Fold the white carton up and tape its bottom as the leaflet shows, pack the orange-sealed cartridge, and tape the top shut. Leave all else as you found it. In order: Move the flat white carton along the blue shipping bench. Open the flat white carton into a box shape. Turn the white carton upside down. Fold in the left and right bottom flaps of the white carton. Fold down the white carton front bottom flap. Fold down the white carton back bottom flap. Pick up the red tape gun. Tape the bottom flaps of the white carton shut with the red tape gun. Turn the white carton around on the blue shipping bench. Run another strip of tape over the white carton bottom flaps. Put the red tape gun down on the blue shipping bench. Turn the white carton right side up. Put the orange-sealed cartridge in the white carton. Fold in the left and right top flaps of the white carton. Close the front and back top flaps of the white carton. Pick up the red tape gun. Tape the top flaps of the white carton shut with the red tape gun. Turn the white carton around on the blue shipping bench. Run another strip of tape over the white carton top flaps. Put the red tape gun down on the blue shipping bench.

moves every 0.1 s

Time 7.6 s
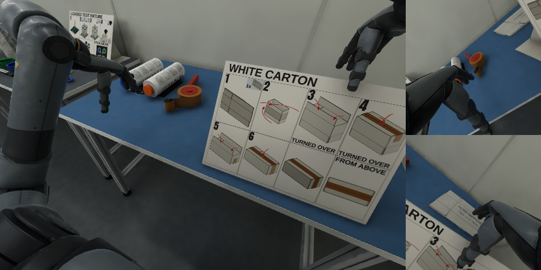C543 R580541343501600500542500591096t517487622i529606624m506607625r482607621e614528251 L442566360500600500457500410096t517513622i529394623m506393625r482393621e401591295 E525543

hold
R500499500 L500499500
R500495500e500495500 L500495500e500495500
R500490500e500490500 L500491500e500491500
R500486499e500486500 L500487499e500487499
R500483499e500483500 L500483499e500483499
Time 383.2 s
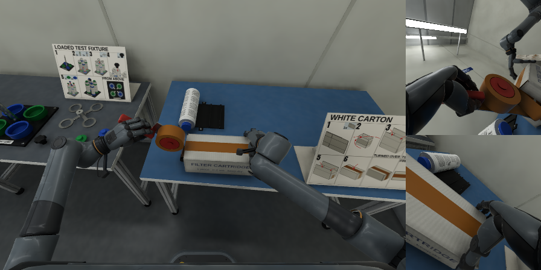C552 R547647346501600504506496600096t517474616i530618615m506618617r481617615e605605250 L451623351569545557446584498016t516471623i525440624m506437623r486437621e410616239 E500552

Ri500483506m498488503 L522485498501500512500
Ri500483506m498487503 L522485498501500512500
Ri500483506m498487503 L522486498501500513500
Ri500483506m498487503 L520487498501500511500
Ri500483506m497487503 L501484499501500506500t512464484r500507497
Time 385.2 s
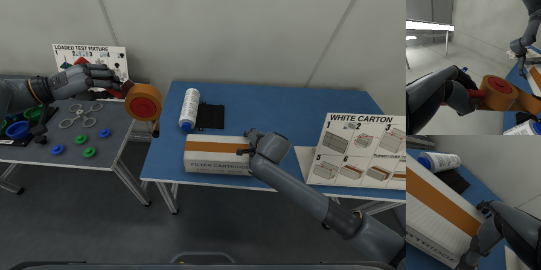C552 R547647346500600504506496600096t517474616i530618615m506618617r481617615e604605250 L438577351555560558426567499016t519469623i525437625m506437623r486438620e389597245 E500552

Rt500511505i500492504m498494502
Rt500499500i500500501m500500501
Rt500499499i500501499m500501499r500501499
Ri500501499m500501499r500502498 Lt501467486r500504499
Rt500497496i500501499m500501498r500503498
Rt500497496i500501498m500502498r500504498
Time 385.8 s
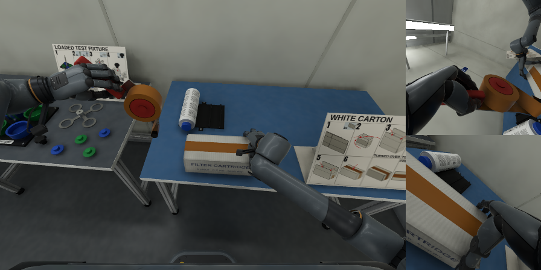C552 R546648346501600503506497600096t517476616i531622613m506621615r481619613e604605250 L438577351555560558426567499016t517470623i525438625m506437623r486437621e389597245 E500552

Rt500490491i501507494m500510491r499511491
Rt500486488i501508493m500510491r499511491
R500499500t500487488i501507494m500508494r499508493
Rt501494491i500503498m500503498
Rt501496495r500501499
Rt501496495
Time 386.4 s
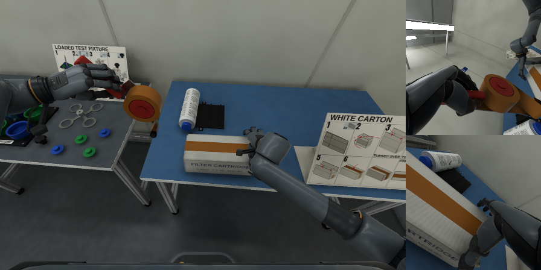C552 R546648346501600503505497600096t518465607i532630606m506631607r480631604e604605250 L438577351555560558426567499016t516471623i525439625m506437623r486436621e389597245 E500552

Rt500495494
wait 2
R500499500t499495494
R500487500
R499467500t499495494 Lt505465485i499519492r500506498
R498453502501499500500t499498498 L499499499499500499500
R495449505504497500500t500499499 L498498498496499499500
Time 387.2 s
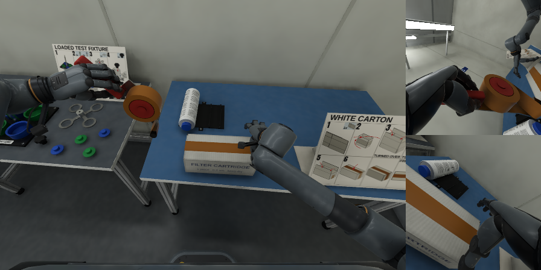C552 R546636346500600504505496600096t517463606i532630606m506631607r480631604e606603253 L438577351555561558426568499016t516471623i525439625m506437623r486436621e389597245 E500552

R491449509507494500500e505490516 L497497497492499499500
R488451513509492501500e505489517 L496498496489498499500
R487453515511491501500e503490517 L495498496488498499500
R487454515511491501500 L494497496486498499500
R488457514510492502500 L493497495485498499500
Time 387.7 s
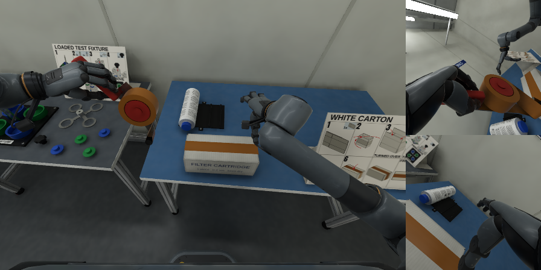C552 R540608354497598521491479597096t517463606i532630606m506631607r480631604e607598262 L435577349553571545427566482016t516470623i525439625m506437623r486436621e384591245 E500552

R489462513510493502500 L493497495483498500500
R491468511509493501500 L492497494481497500500e488477501
R493474508507495501500 L491497494479496499500e488475501
R494479506505496501500 L491498493477496499500
R495485505504497501500 L490498493475496499500
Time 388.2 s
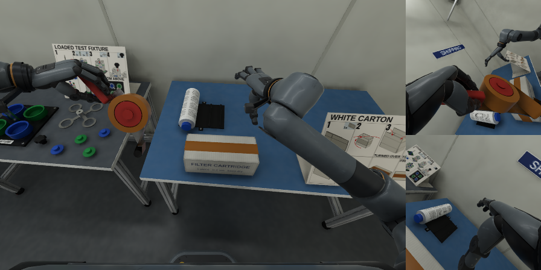C552 R535592360492594534480465592096t517463606i532630606m506631607r480631604e607595268 L431576345551584519429554455016t516470623i525439625m506437623r486436621e378579245 E500552

R497489504503498500500 L489498493473496499500
R498491503502498500500 L488498494472496499500
R498491502502498501500 L488499493472496499500
R498492502502498501500 L488499493472496499500e496475509
R498492502502499500500 L488499492472496499500e498479511
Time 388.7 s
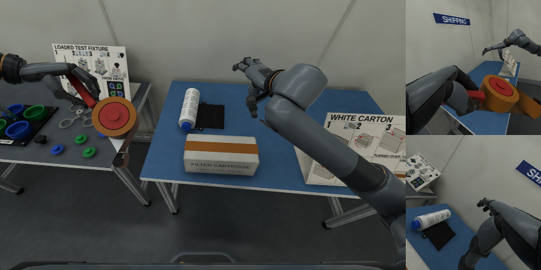C552 R533586362490592538477461589096t517463606i532630606m506631607r480631604e607594270 L424577340552582477433523429016t516470623i525439625m506437623r486437621e375566250 E500552

R499491503502499500500 L488499492472496499500e500485513
R499493502502499500500 L491500494478497499500
R499497501501499500500 L496499498490498500500
hold
hold
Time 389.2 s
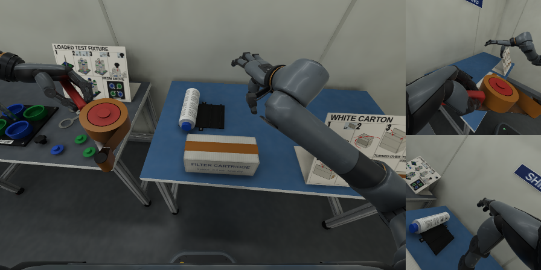C552 R532584363490591540476459588096t517463606i532630606m506631607r480631604e606593271 L421577337553572456437500423016t516470623i525439625m506437623r486437621e375561253 E500552

L500499499
hold
hold
L500500499499500499500
R501500499
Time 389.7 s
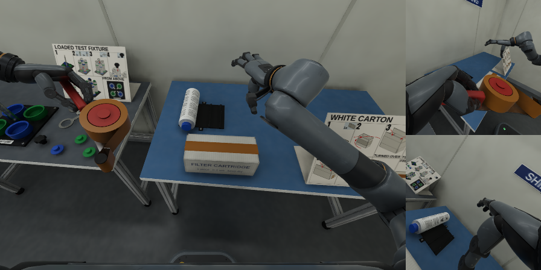C552 R532584363489591540476459588096t517463606i532630606m506631607r480631604e606593271 L421577337553572456437500423016t516470623i525439625m506437623r486437621e375561253 E500552

hold
hold
hold
Lt506466485i499520491r500505498 B502500497
L500498500 B506500490
B513500477
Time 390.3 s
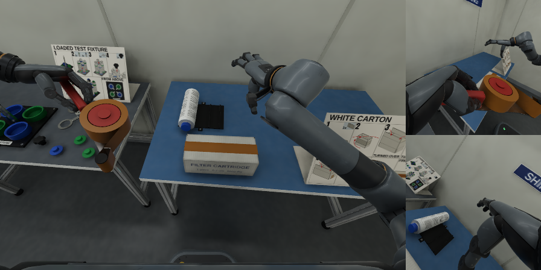C552 R532584363490591540476458588096t517463606i532630606m506631607r480631604e607593272 L421577337553572456437500423016t517470623i525438625m506437623r486437620e375561254 E500552

L502499502 B521499464
R503502503 L503500504 B527499453
B532498445
L502499502 B538498437
L502498500500501499500 B542497431
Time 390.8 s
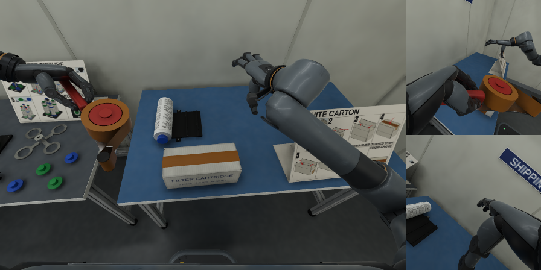C552 R533584363490591540476458588096t517463606i532630606m506631607r480631604e607593271 L421577337553572456437500423016t518470623i525438625m506437623r486437620e375561254 E500552

R502500500 B544497427
Lt504467486i498522491r499504499 B546496423
L502499501 B547496423
B547496424
B546496427
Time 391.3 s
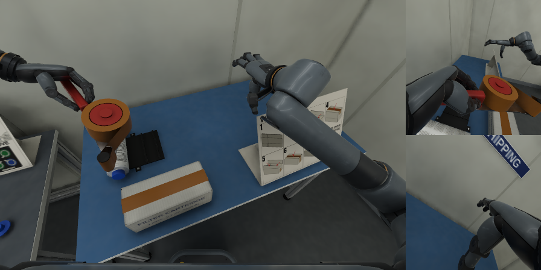C552 R533584362490591540476459588096t517463606i532630606m506631607r480631604e607593271 L421577337553572456436500423016t518470623i525438625m506437623r486437620e375561254 E500552

B544497431
B539497438
L500498498 B535498445
B529498453
R499498497 L499497496 B524499463
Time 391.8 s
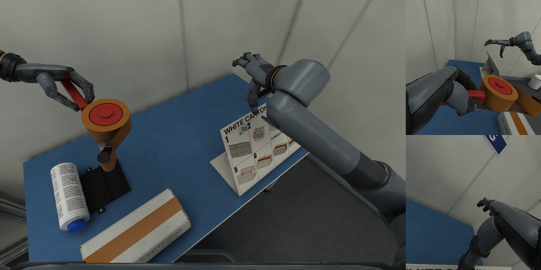C552 R533584362489591540476459588096t517463606i532630606m506631607r480631604e607593270 L421577337553572456436500423016t518470623i525438625m506437623r486437620e375561253 E500552

B517499473
L499498497500499499500 B510499485
R498498497 L498498496
L498498496
hold
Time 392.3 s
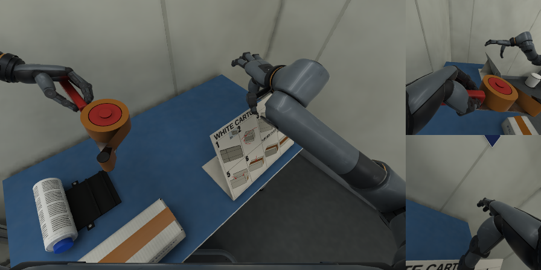C552 R532584363489591540476459588096t517463606i532630606m506631607r480631604e606593271 L421577337553572456437500423016t518470623i525438625m506437623r486437620e375561253 E500552

hold
hold
R501501501
hold
Lt503467486i498522490r499504499
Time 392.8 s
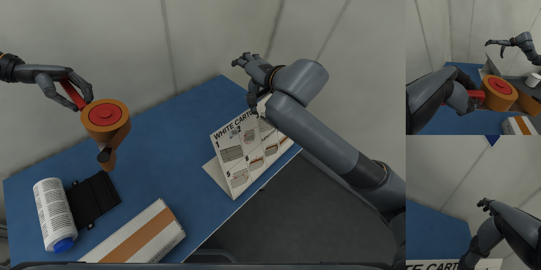C552 R532584363489591540476459588096t517463606i532630606m506631607r480631604e606593271 L421577337553572456437500423016t518470623i525438625m506437623r486437620e375561253 E500552

hold
L500498500499500499500
L500506500
L501527500500500499500
L501545500
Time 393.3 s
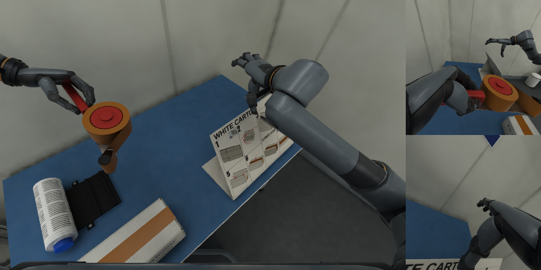C552 R532584363489591540476459588096t517463606i532630606m506631607r480631604e606593271 L420580337554572456437500423016t517470623i525438625m506437623r486437621e375564253 E500552

L501552500
L501552501e504518498
L502553501
L502552500500501500500
L502552500
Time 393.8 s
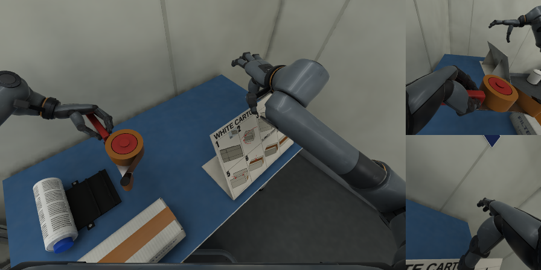C552 R532584363489591540476459588096t517463606i532630606m506631607r480631604e606593271 L422612338553572456436500423016t517470623i525438625m506437623r486437621e378575253 E500552

L501553500
L501552500
L501545500
L501524500
L501506500
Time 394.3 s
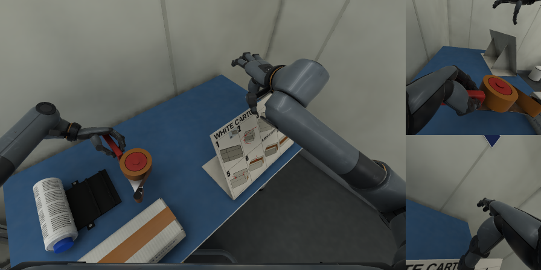C552 R532584363490591540476459588096t517463606i532630606m506631607r480631604e606593271 L422636338553572456436500423016t517470623i525438625m506437623r486437621e384586255 E500552

hold
hold
hold
L500498500499500499500
L500497500
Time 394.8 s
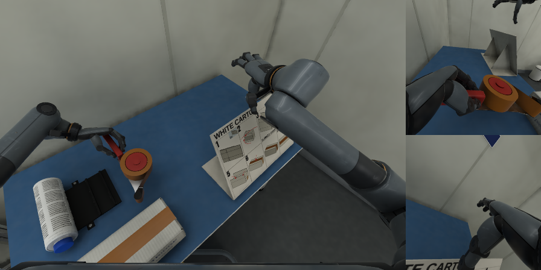C552 R532584363490591540476459588096t517463606i532630606m506631607r480631604e606593271 L422636338553572456436500423016t517470623i525438625m506437623r486437621e384586255 E500552

hold
hold
L500498500
hold
L500499500
L500507499500498498500
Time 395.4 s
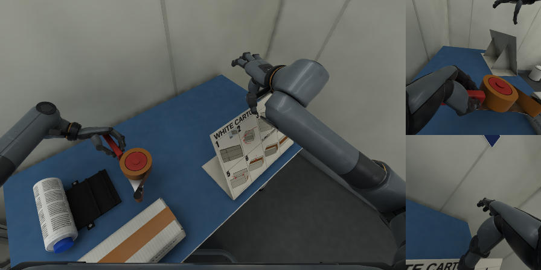C552 R532584363489591540476459588096t517463606i532630606m506631607r480631604e606593271 L422636338553572456436500423016t517470623i525438625m506437623r486437621e383586255 E500552

L500518499502496497500
L499525498503495497500e504509493
L499526498503494497500
L499523499502495497500
L500520499501496497500
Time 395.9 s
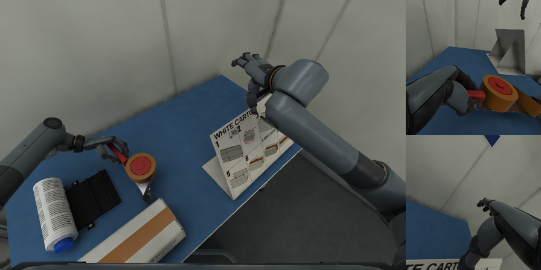C552 R532584363490591540476459588096t517463606i532630606m506631607r480631604e606593271 L422649338560572464443507418016t517470623i525438625m506437623r486437621e386591252 E500552

L500516499
L500514499
L500512500
L500511500
L501511499
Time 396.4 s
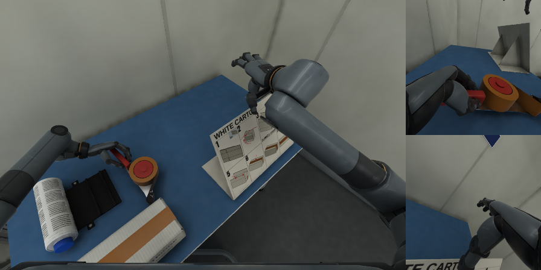C552 R532584363490591540476459588096t517463606i532630606m506631607r480631604e606593271 L422657338562571466445508417016t517470623i525438625m506437623r486437621e389595254 E500552

L500512499501500500500
L500512500
L500512500
L500508499
L501503499
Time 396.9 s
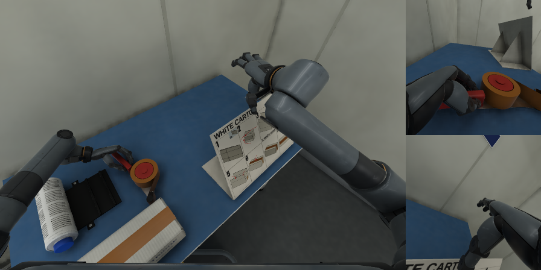C552 R532584363490591540476459588096t517463606i532630606m506631607r480631604e606593271 L422663338562571466445508417016t518470623i525438624m506437623r486436621e392597256 E500552

Lt502467486r500505499
hold
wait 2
Lr500506498
L500500501
L500500501501500501500
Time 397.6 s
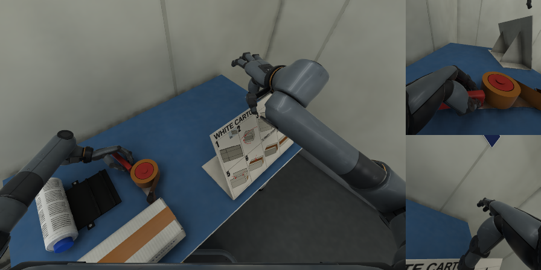C552 R532584363489591540476458588096t517463606i532630606m506631607r480631604e606593271 L422663338562571466445508417016t517470623i525438624m506437623r486436621e392598256 E500552

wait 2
Lt501477492i499514494m500506497r500504499
Lt500495499i500504499m500502499r500501500
Lt500501500i500499500m500499500r500499500
Lt500501500i500499500m500499500r500498500
Lt500501500i500498500m500498500r500498500
Lt500502500i500498500m500497500r500497500
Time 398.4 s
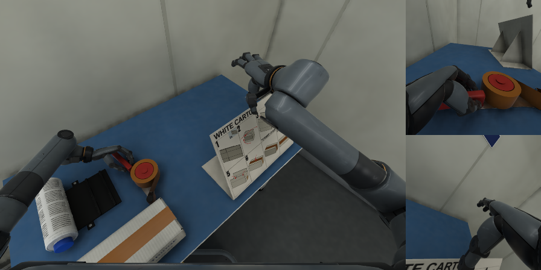C552 R532584363489591540476458588096t517463606i532630606m506631607r480631604e606593272 L422663338561572466445508417021t517473624i525436624m506435623r486434622e392598256 E500552

Lt500507499i501493500m500493500r499493499
Lt500512500i501488500m500487501r499490499
Lt500514500i501485500m500485501r499487499
Lt500509500m500490501
Lm500496500
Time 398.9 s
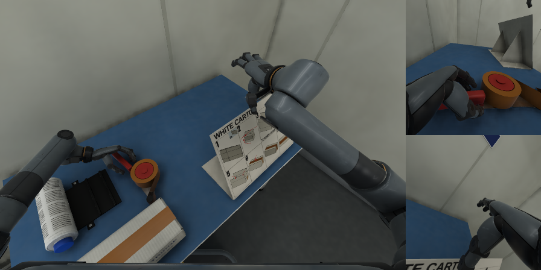C552 R532584363489591540476458588096t517463606i532630606m506631607r480631604e606593271 L422663338561572466445508417050t517486624i526421625m506419624r484421621e392598256 E500552

Lr500498500
hold
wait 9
L500497500
L500487499
L500477499
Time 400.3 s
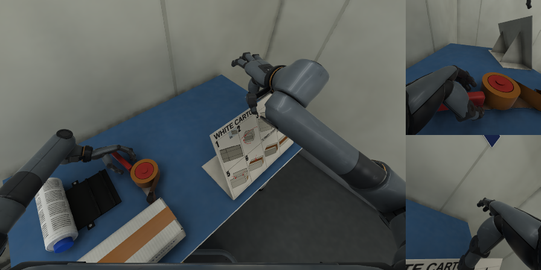C552 R532584363489591540476459588096t517463606i532630606m506631607r480631604e606593271 L422661338561572466445508417052t517488623i527419624m506419624r484419621e391597254 E500552

L500473500
L500473500e489487492
L500470500e488485493
L500466500
L500461500
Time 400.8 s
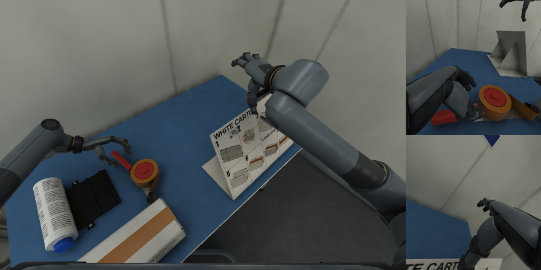C552 R532584363489591540476459588096t517463606i532630606m506631607r480631604e606593271 L422645338561572467445508417052t517488623i527419624m506419624r484419621e384590250 E500552

L501456500
L501451500
L500449500e488477494
L500448500e489476496
L501448500e491477497
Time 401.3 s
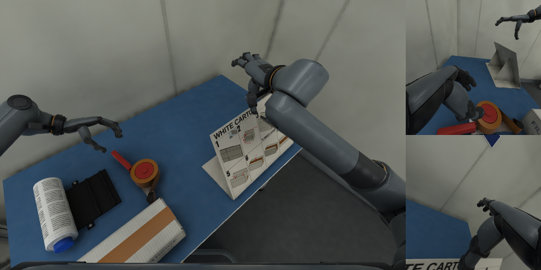C552 R532584363489591540476458588096t517463606i532630606m506631607r480631604e606593272 L422618338561572467445508417052t517488623i527419624m506419624r484419621e378578247 E500552

L501448500
L500447500
L500447500
L500455500
L501474500
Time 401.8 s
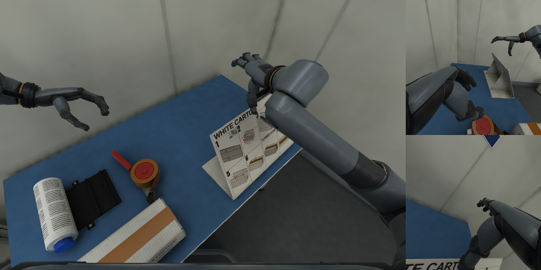C552 R532584363489591540476458588096t517463606i532630606m506631607r480631604e606593272 L422590338561572467445508417052t517488623i527419624m506419624r484419621e375568247 E500552

hold
hold
hold
hold
hold
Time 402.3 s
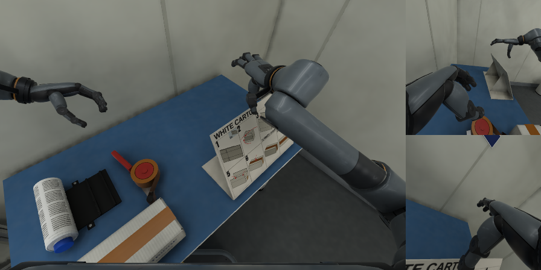C552 R532584363489591540476458588096t517463606i532630606m506631607r480631604e606593271 L422588338561572466445508417052t517488623i527419624m506419624r484419621e375567247 E500552

hold
hold
hold
hold
hold
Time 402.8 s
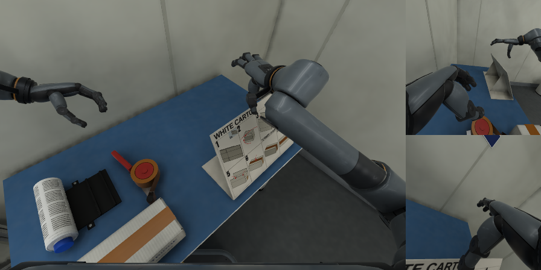C552 R532584363489591540476458588096t517463606i532630606m506631607r480631604e606593271 L422589338561572466445508417052t517488623i527419624m506419624r484419621e375567247 E500552

done
